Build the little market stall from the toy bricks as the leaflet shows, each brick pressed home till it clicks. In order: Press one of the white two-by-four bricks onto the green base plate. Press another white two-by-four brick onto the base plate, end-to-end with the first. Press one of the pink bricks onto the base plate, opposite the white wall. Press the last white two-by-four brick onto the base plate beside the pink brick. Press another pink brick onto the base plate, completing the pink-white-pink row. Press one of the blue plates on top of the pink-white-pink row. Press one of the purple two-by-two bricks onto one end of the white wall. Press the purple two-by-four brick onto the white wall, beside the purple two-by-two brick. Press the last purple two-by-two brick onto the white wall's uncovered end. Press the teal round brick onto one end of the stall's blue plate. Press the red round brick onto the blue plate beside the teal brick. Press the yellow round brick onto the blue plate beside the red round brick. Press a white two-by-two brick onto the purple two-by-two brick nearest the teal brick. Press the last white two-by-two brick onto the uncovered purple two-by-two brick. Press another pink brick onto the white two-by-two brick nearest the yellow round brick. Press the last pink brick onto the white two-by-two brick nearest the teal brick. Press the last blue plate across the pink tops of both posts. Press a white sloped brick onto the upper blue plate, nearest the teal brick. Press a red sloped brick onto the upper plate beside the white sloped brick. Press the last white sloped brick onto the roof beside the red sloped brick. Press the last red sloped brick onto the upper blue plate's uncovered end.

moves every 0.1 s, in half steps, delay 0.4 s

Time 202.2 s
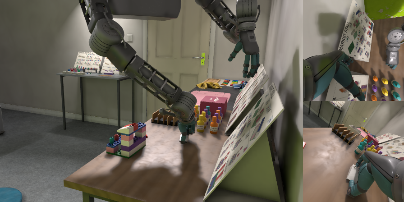C513 R536597495504599511531488594026t516518609i516575610m506543571r490540563e462495470 L587520501484588544470453583096t515512623i521394624m504394625r487393622e610481587

R499412498m500500497r500501497
R492400496501506502500
R472416487501526502500i503483493m500501498
R449446477498548501500t500519492i502485494m500501498r500501499
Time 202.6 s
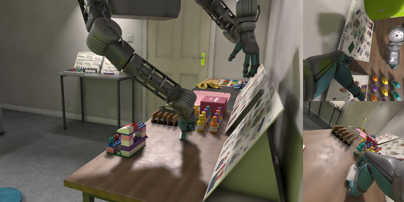C513 R536592495504599511531488594026t515518610i516574610m506544568r490540560e459493467 L587520501484588544470453583096t515512623i521394624m504394625r487393622e610481587

R433474474497560502500t499516493i502487495m500501498e388468461
R433490474498562501500t500514493i502489496r500501499e398468474
R438498473498562501500t499513494i501490497r500501499e403474487
R436500474500562503500t499512495i501491497e401486504
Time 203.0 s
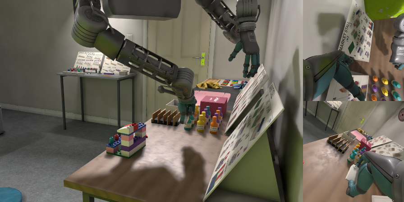C513 R534574494504599510538489592026t518518609i516574608m506544565r490541557e449486455 L588520501484588544470453583096t515512623i521394624m504394625r487393622e610481587

R436500477500562503500e393504529
R437500475500564503500
R438502473498564504500t500514494i502488496
R436502471498564504500t501519492i503483494
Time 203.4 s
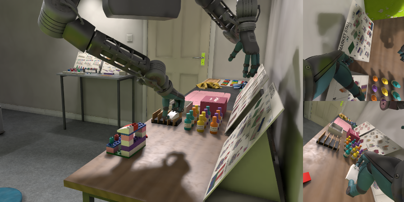C513 R522571489506600506570491571027t518519608i516575608m506546563r490542556e427479449 L587520501484588544470453583096t515512623i521394624m504394625r487393622e610481587

R437502468498562504500t501520492
R437502468498562504500t501521491i503481493
R440502469498560504500t500519492i502482494
R443502473500556503500t500517493i502484495
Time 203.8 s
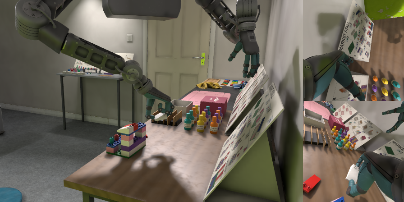C513 R508571483505600502596494529027t517519608i516575608m506546563r490543556e404483459 L587520501484588544470453583096t515512623i521394624m504394625r487393622e610481587

R455502479500544503500t500516493i503485495
R466502483500534503500t500515494i502486496
R479502489500524503500t500514494i502487496
R484504492500516503500t500513494
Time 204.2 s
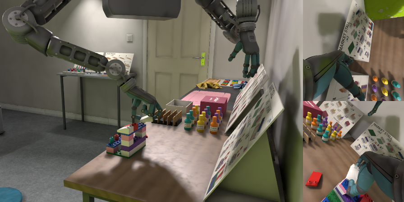C513 R495571477503600500599497486027t517519608i516576608m506545563r490543556e387486477 L587520501484588544470453583096t515512623i521394624m504394625r487393622e610481587

R492506496500508500500i502488496
R496506498500504500500
Rt499512495i501488497
hold
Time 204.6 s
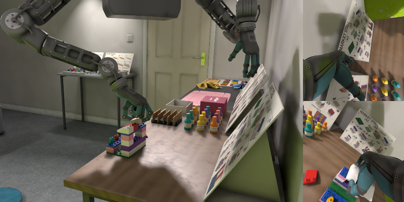C513 R487571473501600500592499461027t517519608i517576609m506545563r490543556e381486486 L587520501484588544470453583096t515512623i521394624m504394625r487393622e610481587

hold
hold
hold
R496502495501504502500
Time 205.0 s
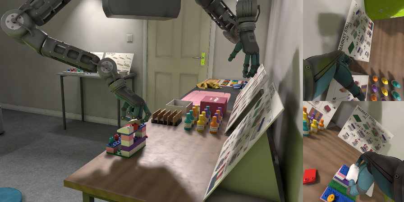C513 R486572473501600500590499457027t517519608i517576609m506545563r490543556e381486487 L587520501484588544470453583096t515512623i521394624m504394625r487393622e610481587

R494506489501506504500
R495510491501506504500
R499510496
R500506500
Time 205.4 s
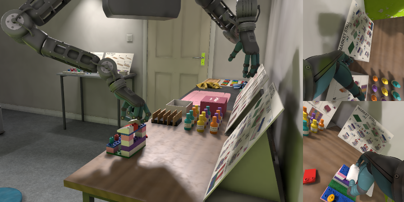C513 R486572473500600500590499457027t516519608i516576609m506545563r490543556e381486487 L587520501484588544470453583096t515512623i521394624m504394625r487393622e610481587

R500504500
hold
hold
Rt502518492i503482494
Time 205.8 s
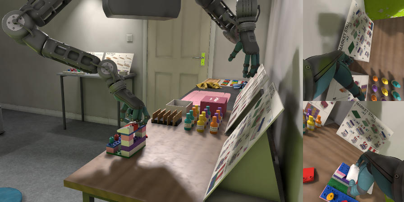C513 R485574471498600500589502454027t516519608i516576609m506545563r490543556e381487488 L587520501484588544470453583096t515512623i521394624m504394625r487393622e610481587

Rt502520491i503480492
hold
Rt501519492i503481494
Rt500517492i502483494
Rt500515493i502485495
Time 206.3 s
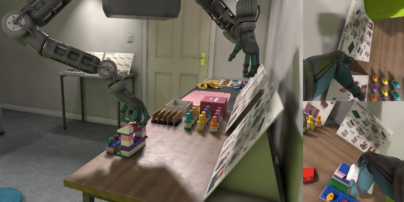C513 R485574471498600500589502454027t516519607i517576609m506545563r490543556e381487488 L587520501484588544470453583096t515512623i521394624m504394625r487393622e610481587

R500508503502500503500t500514493i501486496
R500514503505500509500t500513494
R498520504506500511500i501487497
R497522505505500509500
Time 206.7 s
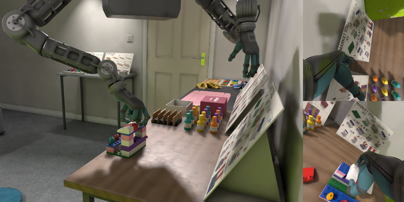C513 R485574471498600500589502454026t517520608i517576609m506545563r490543556e381487488 L587520501484588544470453583096t515512623i521394624m504394625r487393622e610481587

R495522507
Rt500513496i502487495
R494516505501500502500
R495510504502500499500t500512495
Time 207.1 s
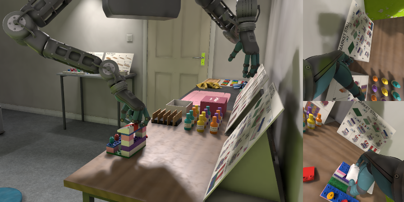C513 R485574471495600502589505454027t517519608i516576609m506545562r490543556e383488486 L587520501484588544470453583096t515512623i521394624m504394625r487393622e610481587

R495508504t500515494i502487495
Rt501520493i503482493
R497506502501500502500t501521492i503481492
hold
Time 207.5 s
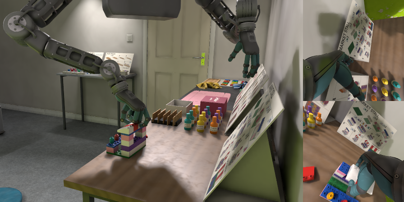C513 R485575471494600502589506454027t517518608i516575608m506545561r490543556e383488486 L587520501484588544470453583096t515512623i521394624m504394625r487393622e610481587

Rt501516495i502485495
R498506501t500506499i501495499
R500502500t499499500i500501500m500501500
R500498500t499497501i499503500m500501500
R500490500500502500500t499495504i499505503m500500499e497496492
R500472503500508500500t499493505i499507506m500499505r500498504
R501458507499516498500t499496503i499505505r500497506
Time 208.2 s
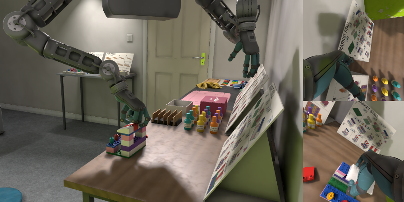C513 R485575471495600502589505454027t517518608i516575608m506545562r490543556e383488486 L587520501484588544470453583096t515512623i521394624m504394625r487393622e610481587

R502460519499532498500m500498508r500498508
R503472523499548498500m500499507
R504482528498558497500i500499500r500500504
R504490528496562495500m500500504
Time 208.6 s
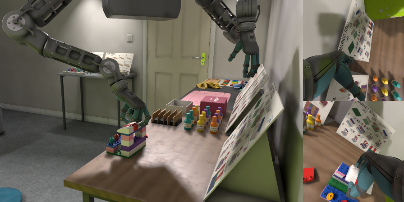C513 R485573471495600502588506453033t516514611i516579610m506546562r490543556e382487486 L587520501484588544470453583096t515512623i521394624m504394625r487393622e610482587

R504496530495564497500e529542579
R505500529496564498500r500500501e541542577
R506502531494564499500e547540580
R505502532494564499500e554538582
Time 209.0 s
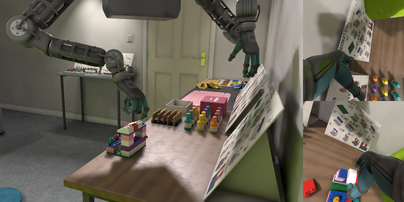C513 R486565475497600503569504428037t515512613i515583614m506544572r490540564e382491496 L587520501484588544470453583096t515512623i521394624m504394625r487393622e610482587

R505502532494564499500e560534580
R505502529496564501500e565530576
R506500531496564501500e571526571
R506500531496564501500
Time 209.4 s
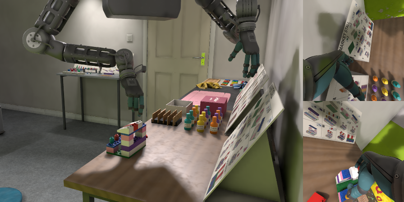C513 R487565481500600500531500405037t515512613i515582614m506544574r490540566e389500512 L587520501484588544470453583096t515512623i521394624m504394625r487393622e610481587

R506502531496562501500
R506502531497562502500
R506500531495564504500
R508500529495564504500e581502545
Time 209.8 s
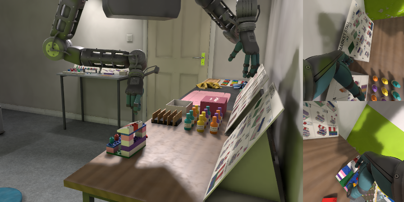C513 R488565487499600497485497401037t515512613i515582614m506544574r490540566e402506528 L587520501484588544470453583096t515512623i521394624m504394625r487393622e610481587

R507504528498564504500e578500538
R507508528498562504500e576496529
R505514529498562504500e568500512
R507526528498560504500e565498508
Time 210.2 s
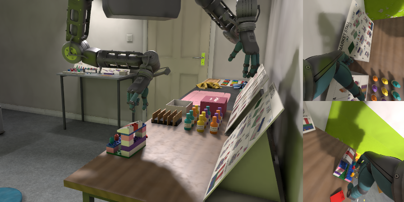C513 R489565494496600494443493418037t515512613i515582614m506544574r490540566e418508541 L587520501484588544470453583096t515512623i521394624m504394625r487393622e610481587

R505556519500546503500e549506487
R504582512500528503500e529514462
R500584503e509520444
R500568500e501516446
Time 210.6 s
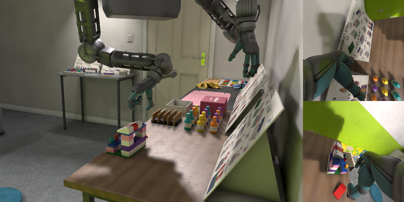C513 R490566500491599495413490451037t515512613i515582614m506544574r490540566e433507547 L587520501484588544470453583096t515512623i521394624m504394625r487393622e610481587

R500548500502500499500e499512460
R500532500e499508473
R500518500e498504481
R500510500e496502485
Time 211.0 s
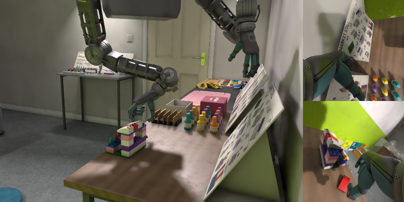C513 R490579503488599496405487473037t515512613i515582614m506544574r490540566e440510540 L587520501484588544470453583096t515512623i521394624m504394625r487393622e610481587

hold
hold
hold
hold
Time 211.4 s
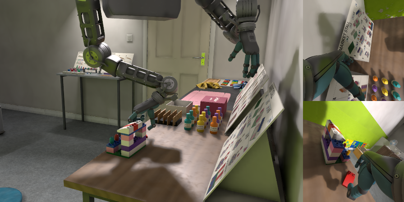C513 R490588503488599496405487473037t515512613i515582614m506544574r490540566e440512534 L587520501484588544470453583096t515512623i521394624m504394625r487393622e610481587

hold
R501514504500498500500e499502488
R501528507e499506476
R501534504499498498500e501506469
R500532500e504504469
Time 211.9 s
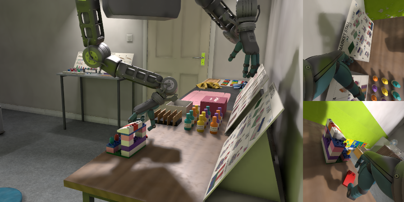C513 R490589503488599497405488473037t515512613i515582614m506544574r490540566e440512533 L587520501484588544470453583096t515512623i521394624m504394625r487393622e610481587

R500524500e504502476
R502514499e504502482
R498510501
hold
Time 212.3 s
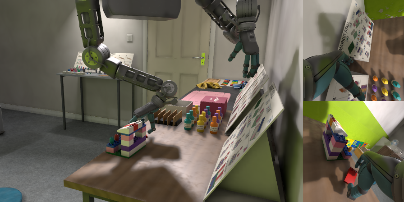C513 R490593504488599496405488472037t515512613i515582614m506544574r490540566e440513529 L587520501484588544470453583096t515512623i521394624m504394625r487393622e610482587

Rt501497502
Rt501496502
hold
Rt501495503
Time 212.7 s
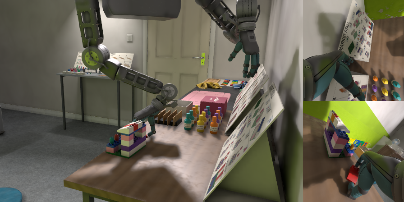C513 R491596504489599496405489472035t514514611i515582614m506544574r490540566e441513525 L587520501484588544470453583096t515512623i521394624m504394625r487393622e610481587

Rt502503497i501494494
Rt501504499i500498500
R497506500t501509498i501492499m500500498r500500498
Rt501515497i502486497m500500497r500500497
Rt502520494i504479491m500500497r500500497
Ri503481493m500500497r500500497
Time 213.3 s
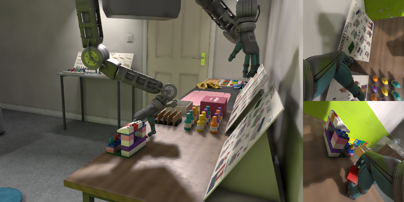C513 R491596504490599496405489472032t515514610i515578611m506544574r490540566e440513525 L587520501484588544470453583096t515512623i521394624m504394625r487393622e610481587

Ri503483493m500500497r500500497
Rm500500497r500500497
Rm500500497r500500497
Rt502519494m500500497r500501497
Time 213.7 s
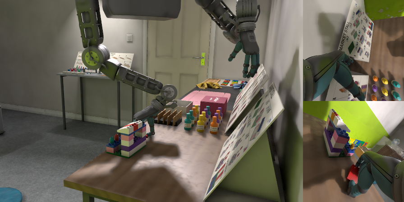C513 R490596504489599496405488472026t515518609i516575611m506544571r490540563e441513525 L587520501484588544470453583096t515512623i521394624m504394625r487393622e610481587

R500500500
R500492500m500500497r500501498
R500482500
R500462500
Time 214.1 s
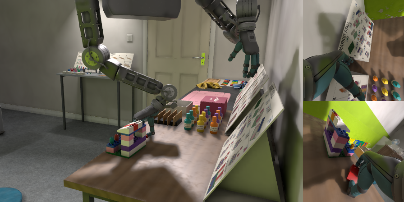C513 R490596504489599496405488472027t515518609i517575610m506544567r490540559e441513525 L587520501484588544470453583096t515512623i521394624m504394625r487393622e610481587

R500440500i502484495m500501498r500501499e481496528
R500414500500496500500e486484580
R499402498500488500500e492476606
R494422492500470500500e473484562
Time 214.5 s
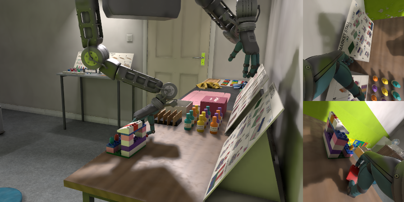C513 R491594504489599496405488472026t515518609i517574610m506544564r490541557e440513525 L587520501484588544470453583096t515512623i521394624m504394625r487393622e610481587

R494450482500450500500
R496474475498438501500
R498486478499436498500
R500494480500438497500
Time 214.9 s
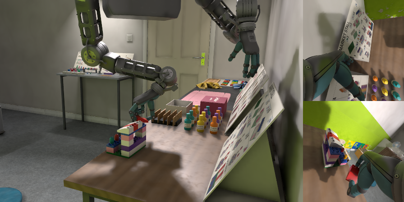C513 R491579504490599497406489468027t515518609i516574610m506545562r490542556e437511538 L587520501484588544470453583096t515512623i521394624m504394625r487393622e610481587

R497496480502438499500
R497498477502438499500
R498500478502438499500t503520493i502485496r500501500
R498500478502438499500
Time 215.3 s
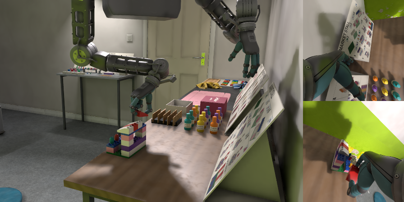C513 R490571499493600493429490430027t515518609i516574610m506545562r490542556e425511536 L587520501484588544470453583096t515512623i521394624m504394625r487393622e610481587

R498500478502438499500
R498500478503438500500
R498500478503438500500
R500498477503436500500
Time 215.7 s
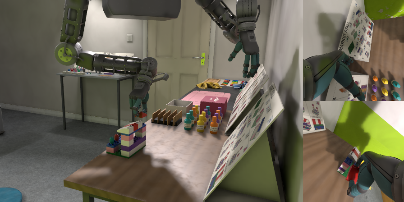C513 R490571494497600492466492406027t516519609i516575610m506545562r490543556e412510526 L587520501484588544470453583096t515512623i521394624m504394625r487393622e610481587

R497498477503438500500
R498500478503438500500
R500500477503438500500e457460427
R500500477503438500500e463458424
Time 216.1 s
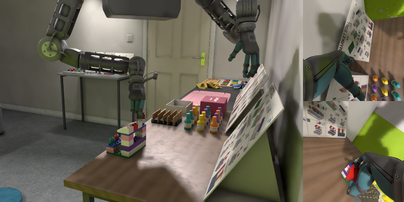C513 R490571490500600494510494401027t516519609i516575610m506545562r490543556e399506515 L587520501484588544470453583096t515512623i521394624m504394625r487393622e610481587

R500500477503438500500e469456428
R500502480503442500500e478458436
R500500480501446502500
R499500483501456502500
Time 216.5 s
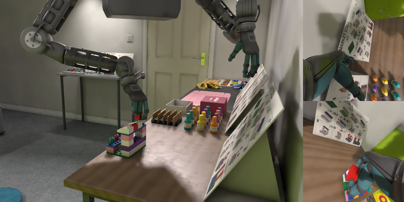C513 R489571486502600496552496415027t516519609i516575610m506545562r490543556e389498501 L587520501484588544470453583096t515512623i521394624m504394625r487393622e610481587

R500502487501466502500
R499502493503478500500
R499504496501486502500
R500504497501492502500
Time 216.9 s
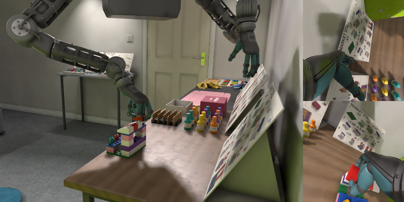C513 R489571481502600498582497443027t516519609i516575610m506545562r490543556e384490488 L587520501484588544470453583096t515512623i521394624m504394625r487393622e610481587

hold
hold
R500500500
hold
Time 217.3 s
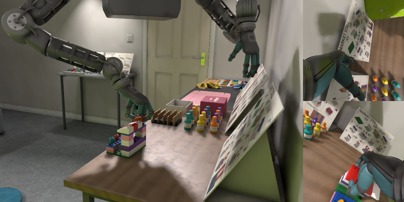C513 R489572480501600499590499455027t516519609i516575610m506545562r490543556e384486482 L587520501484588544470453583096t515512623i521394624m504394625r487393622e610481587

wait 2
R497504492506500498500
R494506487510500497500
R494508487
R498508494503500500500
R500506500
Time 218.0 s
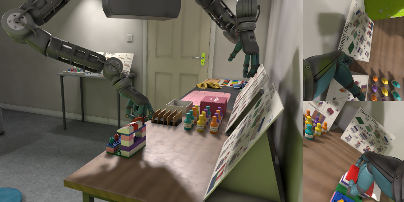C513 R489572480501600500590499456027t516519609i516575610m506545562r490543556e384486481 L587520501484588544470453583096t515512623i521394624m504394625r487393622e610481587

R500504500
hold
R500502500
Rt501519492
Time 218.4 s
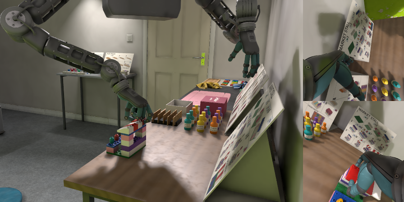C513 R488573478502600504590500456027t516519609i516575610m506545562r490543556e384485479 L587520501484588544470453583096t515512623i521394624m504394625r487393622e610481587

hold
hold
R500508500502500506500
R498514501505500509500
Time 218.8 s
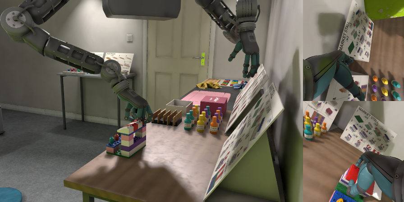C513 R488574478502600504590500456027t517519609i516575610m506545562r490543556e384485479 L587520501484588544470453583096t515512623i521394624m504394625r487393622e610481587

R498520501505500509500
R498522504503500508500
R495520504
Rt500516496i502487496
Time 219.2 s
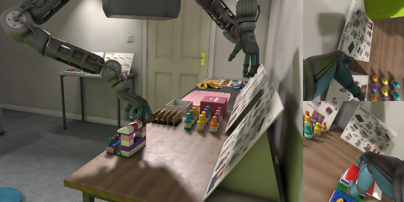C513 R489574478500600505590502456027t517519608i516575610m506545562r490543556e385485479 L587520501484588544470453583096t515512623i521394624m504394625r487393622e610481587

R495512504501500502500t500514497i501489497
R497506502500500500500t500513497i501490497
Rt500512497i501491498
R498506501500500500500t500511497i501492498
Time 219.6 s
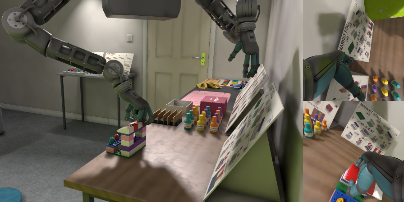C513 R489575478497600506590505456027t517518608i517574610m507545562r490543556e386486478 L587520501484588544470453583096t515512623i521394624m504394625r487393622e610481587

hold
Rt500510498
Rt500508499i501494499
R498504501t500503500i500498500
R500502500t499499500i500501500
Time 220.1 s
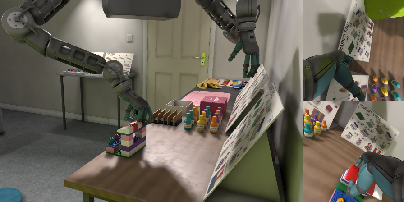C513 R489575478498600506590504456027t517518608i516574610m507545562r490543556e386486478 L587520501484588544470453583096t515512623i521394624m504394625r487393622e610481587

R500496500t499497501i499503500
R500486500t499495503i499505500
R500466500t499491509i499512508m500499505r500498504
R498446501t499495505i499508507m500498507r500499505
R485432507m500499508r500499505
R468428515t499500500i500499500m500500506r500499505e459452494
R441450529i500499500m500500505r500499505
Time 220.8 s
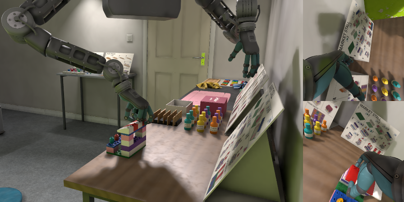C513 R489574478498600506590505456032t516515610i516578610m506545562r490543556e386486478 L587520501484588544470453583096t515512623i521394624m504394625r487393622e610481587

R421478539i500499500r500499504
R419498543
R433502535
R452502523
